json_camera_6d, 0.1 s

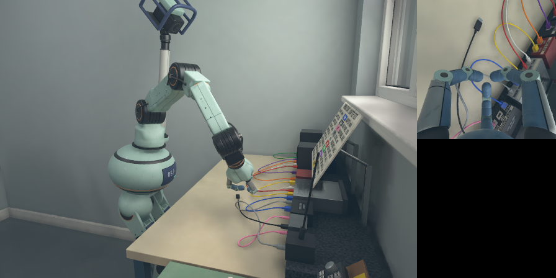R 141 178 1033, 33 67 66, 94 -28 -19, 15, tips 0 -15 132, 13 8 133, -13 8 133. Base. Camera 487, -3 -98 -21
{"arm": {"position": [0.141, 0.178, 1.033], "rotation": [-0.057, -0.687, 0.724, 0.941, -0.280, -0.192], "gripper": 0.015, "thumb": [0.000, -0.015, 0.132], "index": [0.013, 0.008, 0.133], "middle": [-0.013, 0.008, 0.133]}, "base": [0.000, 0.000, 0.000]}

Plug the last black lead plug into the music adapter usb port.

{"arm": {"position": [0.135, 0.182, 1.070], "rotation": [-0.269, -0.661, 0.701, 0.943, -0.330, 0.050], "gripper": 0.015, "thumb": [0.000, -0.015, 0.132], "index": [0.014, 0.008, 0.133], "middle": [-0.014, 0.009, 0.133]}, "base": [0.000, 0.000, 0.000]}
